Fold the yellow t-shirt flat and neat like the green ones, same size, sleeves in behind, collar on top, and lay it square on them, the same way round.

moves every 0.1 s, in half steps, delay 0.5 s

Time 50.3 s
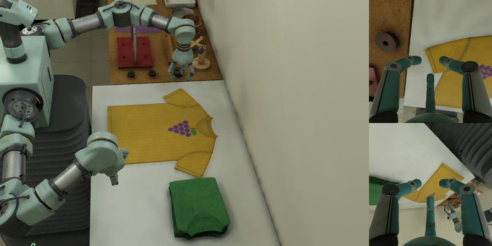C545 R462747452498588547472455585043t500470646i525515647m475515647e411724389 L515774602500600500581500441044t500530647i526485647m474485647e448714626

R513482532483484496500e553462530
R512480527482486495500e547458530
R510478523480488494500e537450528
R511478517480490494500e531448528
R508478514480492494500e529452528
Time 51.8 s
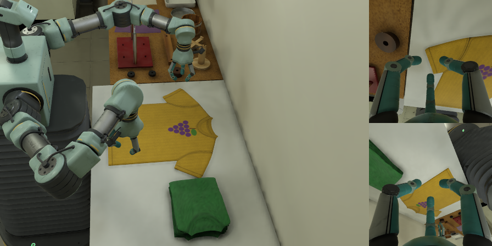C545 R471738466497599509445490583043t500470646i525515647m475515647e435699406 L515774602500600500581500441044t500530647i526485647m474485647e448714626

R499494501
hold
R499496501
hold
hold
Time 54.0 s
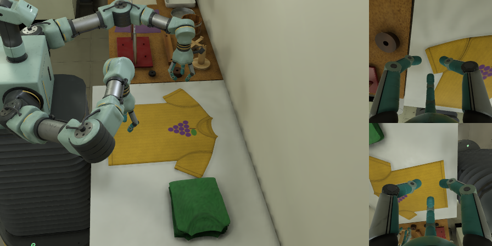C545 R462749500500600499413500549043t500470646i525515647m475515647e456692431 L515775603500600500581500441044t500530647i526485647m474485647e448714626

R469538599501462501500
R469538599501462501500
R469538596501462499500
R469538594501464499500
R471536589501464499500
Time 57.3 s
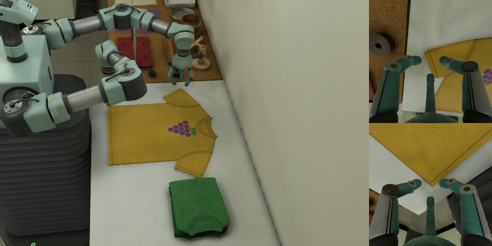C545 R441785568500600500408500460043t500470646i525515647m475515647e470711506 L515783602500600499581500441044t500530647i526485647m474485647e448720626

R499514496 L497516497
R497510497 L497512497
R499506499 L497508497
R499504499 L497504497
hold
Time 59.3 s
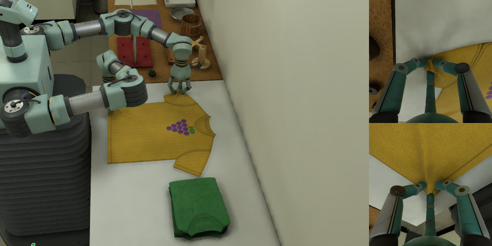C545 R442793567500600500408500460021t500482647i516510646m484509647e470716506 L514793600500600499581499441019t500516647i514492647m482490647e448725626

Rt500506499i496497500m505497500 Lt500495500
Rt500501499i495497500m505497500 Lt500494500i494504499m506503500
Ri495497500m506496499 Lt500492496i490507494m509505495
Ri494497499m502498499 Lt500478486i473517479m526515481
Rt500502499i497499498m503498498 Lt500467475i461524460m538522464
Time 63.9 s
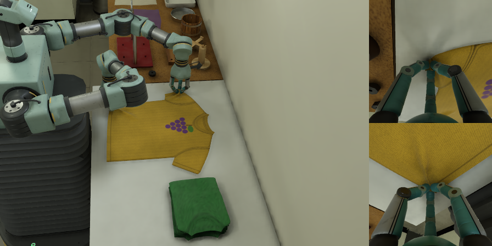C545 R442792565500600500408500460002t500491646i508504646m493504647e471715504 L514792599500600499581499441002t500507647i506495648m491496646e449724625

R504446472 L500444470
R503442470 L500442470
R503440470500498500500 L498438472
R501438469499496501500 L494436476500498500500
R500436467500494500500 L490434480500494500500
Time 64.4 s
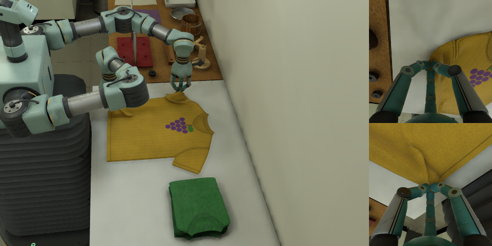C545 R444782559500600500408500460002t500491646i508504646m493504647e472707497 L515782592500600500581499441002t500507647i506495648m491496646e450718621

R497436462500492500500 L486434485500490500500
R495438462500490500500 L484436488500488500500
R496456472 L486452494
hold
R499494496499498501500
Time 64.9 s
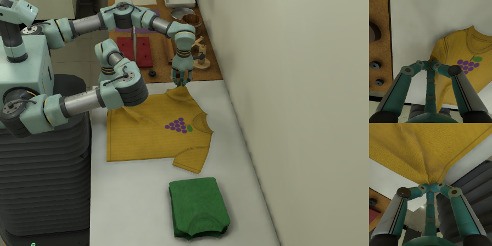C545 R445769552500600500409500458002t500491646i508504646m493504647e471698488 L515768586500600500582499442001t500507647i506495648m491496646e451709618

L497500500
Lt500465472
hold
hold
hold
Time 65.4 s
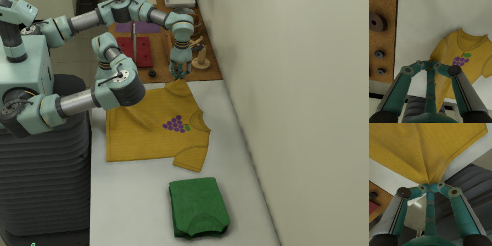C545 R444760547500600500411500454002t500491646i508504646m493504647e469692482 L513759585501600500585499447002t500507647i507494648m491496646e450704618

R497498500
hold
R497498500501500499500
hold
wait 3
R499498499
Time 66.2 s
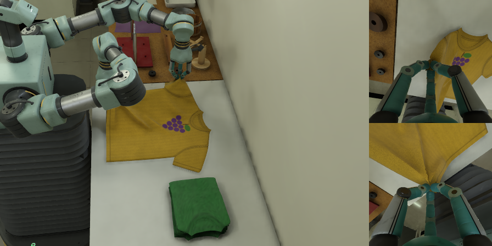C545 R444760547500600500412499453002t500491646i508504646m493504647e469692483 L513760585500600499585499447002t500507647i507494648m491496646e450704618

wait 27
R497474481500494500500 L487472498500494500500
R496450466500488500500 L478446496500486500500
R495430453500482500500 L468424497500480500500e484462506
R492428450500478500500 L462420497500478500500e486466508
R492428450500476500500 L457420501500478500500e481462512
R495430450500474500500 L455422504501476501500
R496430449500474500500 L450420505501474501500
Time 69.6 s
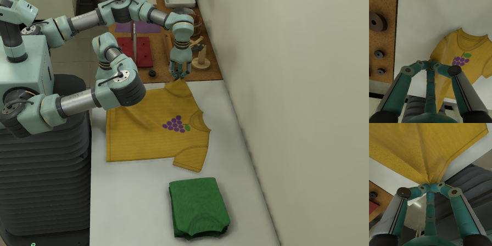C545 R445759546500600500412500452002t500491646i508504646m493504647e468690479 L512758585500600499586500448002t500507647i507494648m491495646e449702618

R496430449497472500500 L446420506501472501500
R496428449497472500500 L442418505500470500500
R496428452500470500500 L437420506500470500500
R499428455500470500500 L435420506500470500500
R502428455500468500500 L435420506500470500500
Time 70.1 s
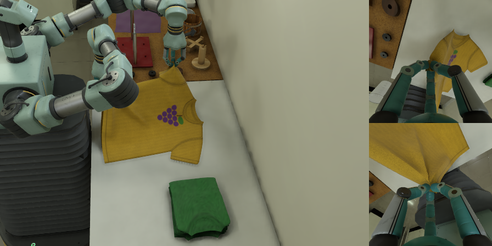C545 R444743535500600501422500437002t500491646i508504646m493503647e463681466 L503740585500600500593500464002t500507647i507494648m491495646e443692622

R503428456500468500500 L433420504500468500500
R503430459500468500500 L432422503500468500500
R503432462499470499500 L429422503500468503500
R503434465499470499500 L431424501500470503500
R504434469500470500500 L429424500500470500500
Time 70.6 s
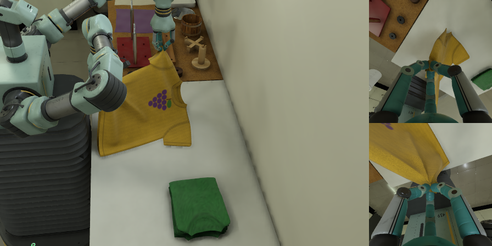C545 R444727524500600500439500421002t500491646i508504646m492503647e455673454 L490723586501600500599499486001t500507647i507494648m491495646e434681627

R505436471499470501500 L431426499500472500500
R507436475497472500500 L432428497500472500500
R505438476499472499500i462478460 L435430497501472501500
R506440480500474500500 L439434496500474500500
R505442482500474500500 L441434495500476500500e451454485
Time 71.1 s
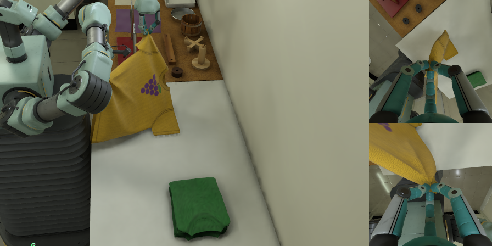C545 R445712515500600500460500409002t500491646i508504646m492503647e447667446 L475706587500600500599500511001t500507647i507495648m491495646e424671630

R505444485499478499500 L445438493499478501500e446450479
R505446487499478499500 L448440494501478501500e446450474
R503450489499482499500 L454444494500480500500
R503452492500484500500 L459446494500484500500
R503456494500486500500 L466450496500486500500
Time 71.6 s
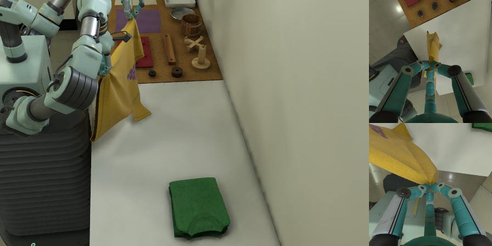C545 R447698510499600500480500402002t500491646i507504646m492503647e440662444 L461690587501600500595499532001t500507647i507495648m492494646e413661629

R502458496500488500500 L472454496500488500500
R500462497499492499500 L479458498500492500500
R497464497 L485464498
R499476499501498499500 L490476498500498500500
L496488498
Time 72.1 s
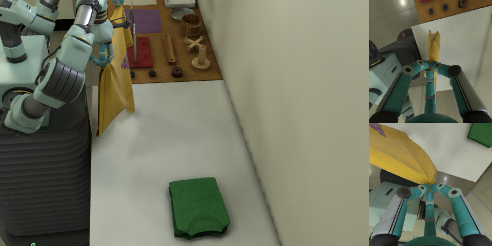C545 R448687507500600500495500400002t500491646i507504646m492502647e433656445 L451677585500600500589500546001t500507647i507495648m492494646e402651624

R497496500500498500500
hold
R497498500
hold
hold
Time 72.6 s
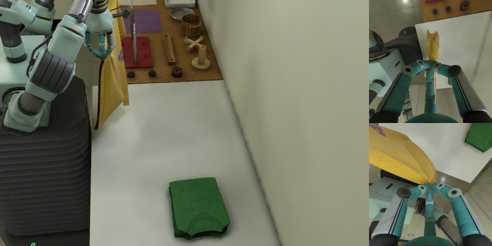C545 R449679506500600500500500400002t500491646i507504646m492502647e429652447 L447670585500600500586500550001t500507647i507495648m492494646e398647619

hold
hold
hold
hold
hold
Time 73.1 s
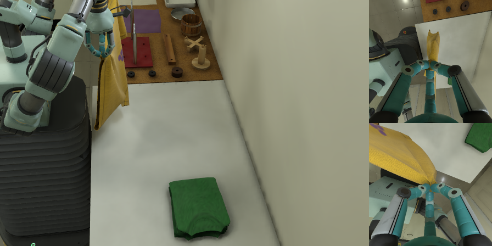C545 R449679507500600500501500400002t500491646i507504646m492502647e429652447 L447670585500600500586500551001t500507647i507495648m492494646e398647619

hold
hold
hold
hold
hold
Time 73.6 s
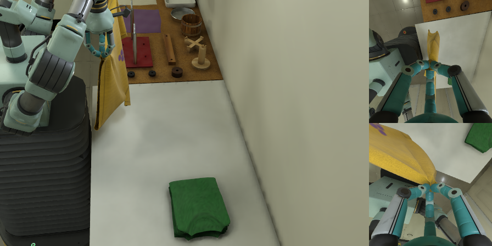C545 R449680506500600500501500400002t500491646i507504646m492502647e429652447 L447670585500600500586500550001t500507647i507495648m492494646e398647619

hold
hold
hold
hold
hold
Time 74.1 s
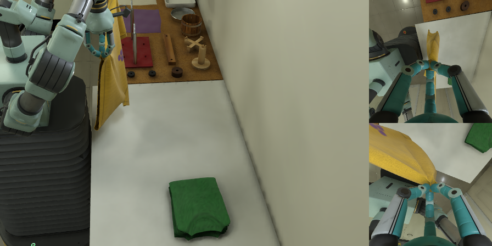C545 R449680506500600500501500400002t500491646i507504646m492502647e429652447 L447670585500600500586500550001t500507647i507495648m492494646e398647619

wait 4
B492499500
B477498500
B461497500
B452496499
B451496499
B460497499
B476498500
hold
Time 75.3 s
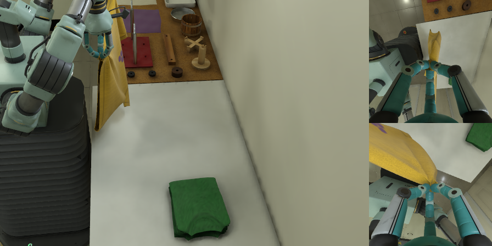C545 R443680505499600500501500400002t500491646i507504646m492502647e421652445 L442671583499600500586501551001t500507647i507495648m492494646e389647617

hold
hold
hold
hold
hold
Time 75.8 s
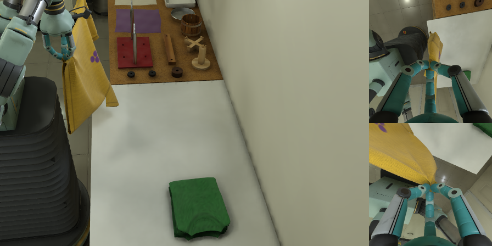C545 R423679500501600500501500400002t500491646i507504646m492502647e405652441 L421669578501600500586499550001t500507647i507495648m492494646e374647613

hold
hold
hold
hold
hold
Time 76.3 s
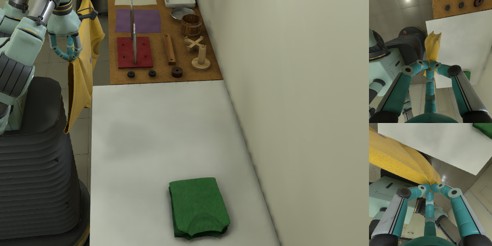C545 R424679500500600500501500400002t500491646i507504646m492502647e405652441 L423669579501600500586500550001t500507647i507495648m492494646e374647613

hold
R496498498 L494498500
hold
hold
L500498500
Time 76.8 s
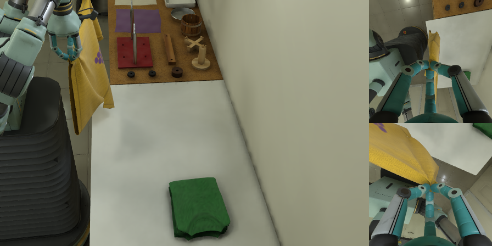C545 R426680501500600500501500400002t500491646i507504646m492502647e405652441 L424670579500600500586500550001t500507647i507495648m492494646e374647613

hold
hold
hold
hold
R497498500
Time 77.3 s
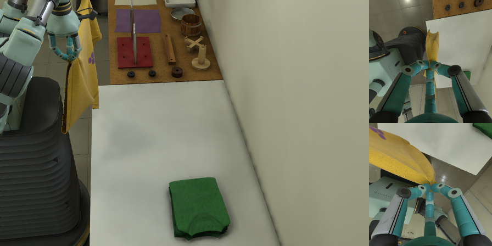C545 R426680500500600500501500400002t500491646i507504646m492502647e405652441 L424670579500600500586500550001t500507647i507495648m492494646e374647613

hold
hold
hold
hold
hold
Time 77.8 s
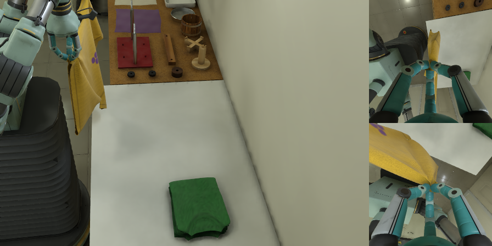C545 R425680500500600500501500400002t500491646i507504646m492502647e405652441 L424670579500600500586500550001t500507647i507495648m492494646e374647613

hold
hold
hold
hold
hold
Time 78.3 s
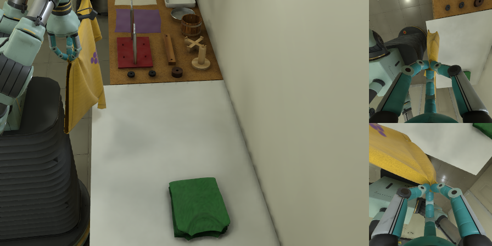C545 R425680500500600500501500400002t500491646i507504646m492502647e405652441 L424670579500600500586500550001t500507647i507495648m492494646e374647613

hold
hold
hold
hold
hold
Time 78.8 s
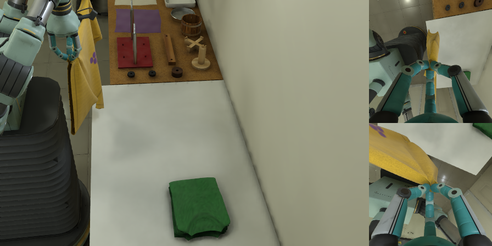C545 R425680500500600500501500400002t500491646i507504646m492502647e405652441 L424670579500600500586500550001t500507647i507495648m492494646e374647613

hold
hold
hold
hold
hold
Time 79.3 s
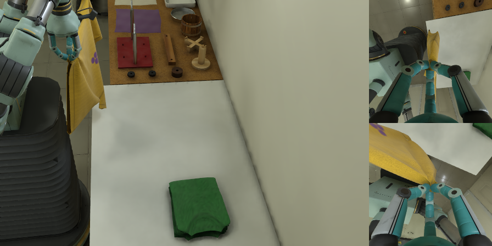C545 R425680500500600500501500400002t500491646i507504646m492502647e405652441 L424670579500600500586500550001t500507647i507495648m492494646e374647613

hold
hold
R519512497 L520510501
R539526492 L541524500
R553542492 L554538499
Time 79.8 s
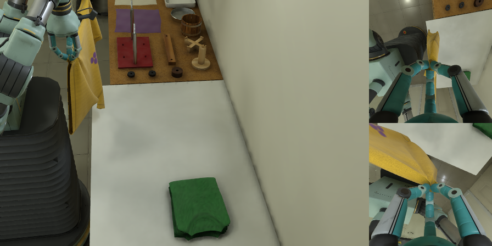C545 R425680500500600500501500400002t500491646i507504646m492502647e405652441 L424670579500600500586500550001t500507647i507495648m492494646e374647613

R550546495 L552544498
R545548499 L545546499500500497500
R541546497500500497500 L540546499
R541546497 L540544499
R544546498500500497500 L543544499500498497500
R547548498502500496500 L547546498
R550550498 L547546498500498497500
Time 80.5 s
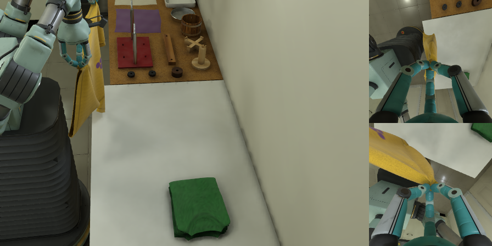C545 R435687499500600500501500400002t500491646i507504646m492502647e412657440 L434677579500600500586500550001t500507647i507495648m492494646e384652615

R548550496502498496500 L547546498502500496500
R548548496499498496500 L545546496500500494500
R548548496500498494500 L545546496500498494500
R550548498 L547546498
R550550498502498496500 L547546498500498494500
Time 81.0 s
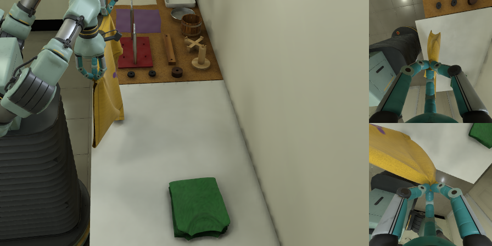C545 R445698499502600500501500400002t500491646i507504646m492502647e419664438 L444688578502600500586498551001t500507647i507495648m492494646e393659617

R551550496500498494500 L548546496500498494500
R551552496500498494500 L548546496502498493500
R548548496500498494500 L545542496500498494500
R533532497 L531528498
hold
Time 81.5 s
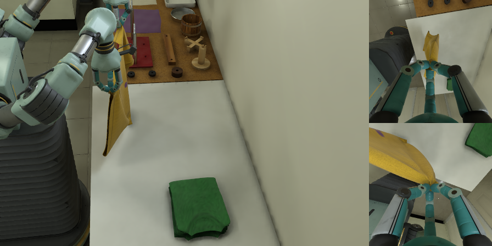C545 R457710499504600501502501400002t500491646i507505646m492502647e426672437 L455699578505600501586496552001t500507647i507495648m492494646e401666617

R500500500500500497500
L494496500
R496496501
hold
hold
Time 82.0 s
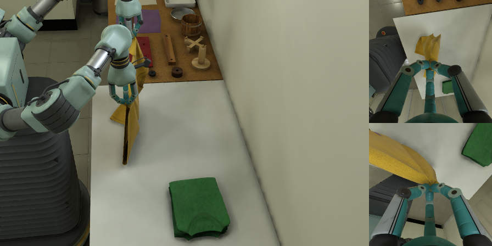C545 R468721498507600501503501400002t500491646i507505646m492502647e430677437 L466708577508600501585493552001t500507647i507495648m492494646e407672616

R499498501
R497498503
hold
hold
hold
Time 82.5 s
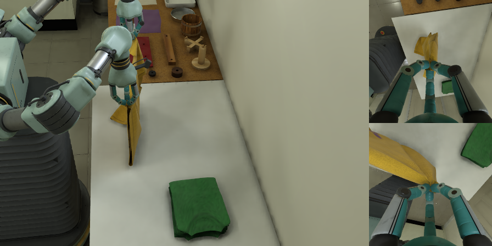C545 R468721498508600501503501400002t500491646i507505646m492502647e430677437 L465708577508600501585492552001t500507647i507495648m492494646e407672616

hold
hold
hold
hold
hold
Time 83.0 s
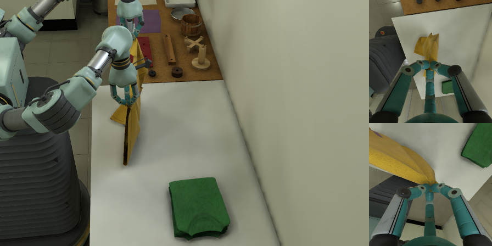C545 R468721498508600501503501400002t500491646i507505646m492502647e430677437 L465708577508600501585492552001t500507647i507495648m492494646e407672616

hold
hold
hold
hold
hold
